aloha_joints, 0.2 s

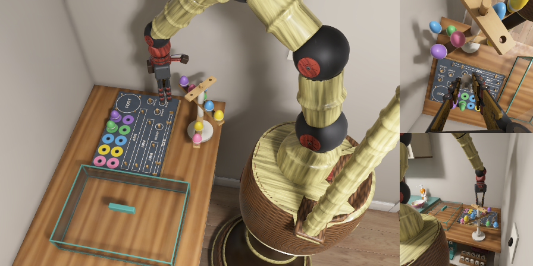R joints 17 18 35 90 1 38 -48, 565 -161 240, -1 1 -100, -50 87 1, 29. Torso joints 416. Base. Camera 147 593 1236, 19 -53 -83, -93 -35 1
[0.297, 0.311, 0.611, 1.563, 0.009, 0.666, -0.830, 0.22, 0.416, 0.000, 0.000, 0.000]

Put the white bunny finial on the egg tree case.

[0.275, 0.416, 0.633, 1.494, 0.010, 0.597, -0.779, 0.15, 0.416, 0.000, 0.000, 0.000]
